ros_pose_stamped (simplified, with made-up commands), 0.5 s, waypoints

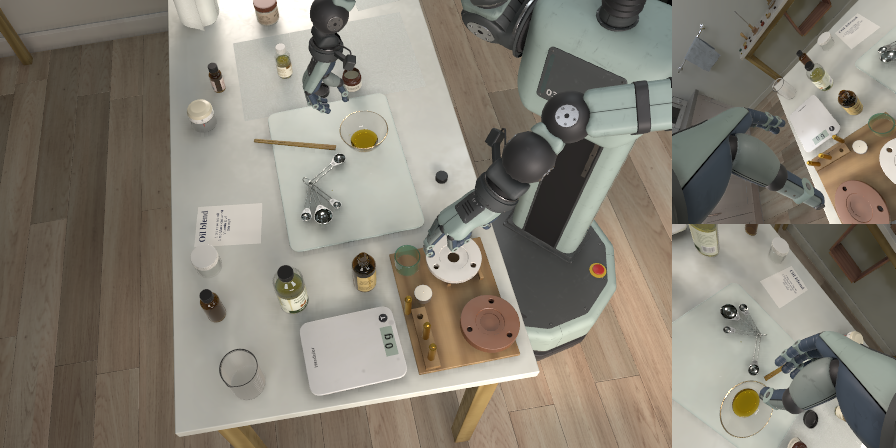R 343 -400 220, -26 37 -89, 69 -58 -44, 30, tips 13 18 104, 18 61 105, 3 61 105, -10 62 102. L 503 -10 303, -8 5 -100, -86 50 9, 81, tips 13 11 103, 20 -89 104, 5 -89 105, -9 -34 56. Base. Camera 977 201 1196, -36 -37 -86, -63 78 -7
right_pose: {position: {x: 0.3428, y: -0.4002, z: 0.2196}, orientation: {x: -0.887, y: -0.398, z: 0.044, w: 0.229}}
right_gripper: {position: 0.0305}
right_thumb: {thumb_x: 0.0128, thumb_y: 0.0180, thumb_z: 0.1042}
right_index: {index_x: 0.0176, index_y: 0.0607, index_z: 0.1054}
right_middle: {middle_x: 0.0034, middle_y: 0.0614, middle_z: 0.1052}
right_ring: {ring_x: -0.0104, ring_y: 0.0622, ring_z: 0.1023}
left_pose: {position: {x: 0.5028, y: -0.0096, z: 0.3031}, orientation: {x: 0.497, y: -0.867, z: -0.039, w: 0.022}}
left_gripper: {position: 0.0806}
left_thumb: {thumb_x: 0.0127, thumb_y: 0.0106, thumb_z: 0.1032}
left_index: {index_x: 0.0198, index_y: -0.0889, index_z: 0.1043}
left_middle: {middle_x: 0.0053, middle_y: -0.0895, middle_z: 0.1053}
left_ring: {ring_x: -0.0086, ring_y: -0.0340, ring_z: 0.0558}
base: {forward: 0.0000, left: 0.0000, turn_left: 0.000}

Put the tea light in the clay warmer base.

right_pose: {position: {x: 0.3009, y: -0.4378, z: 0.2097}, orientation: {x: -0.909, y: -0.298, z: 0.058, w: 0.286}}
right_gripper: {position: 0.0322}
right_thumb: {thumb_x: 0.0128, thumb_y: 0.0160, thumb_z: 0.1045}
right_index: {index_x: 0.0176, index_y: 0.0613, index_z: 0.1056}
right_middle: {middle_x: 0.0034, middle_y: 0.0608, middle_z: 0.1048}
right_ring: {ring_x: -0.0104, ring_y: 0.0621, ring_z: 0.1023}
left_pose: {position: {x: 0.5029, y: -0.0104, z: 0.3029}, orientation: {x: 0.497, y: -0.867, z: -0.038, w: 0.022}}
left_thumb: {thumb_x: 0.0126, thumb_y: 0.0103, thumb_z: 0.1033}
left_index: {index_x: 0.0199, index_y: -0.0890, index_z: 0.1043}
left_middle: {middle_x: 0.0049, middle_y: -0.0895, middle_z: 0.1053}
left_ring: {ring_x: -0.0086, ring_y: -0.0337, ring_z: 0.0558}
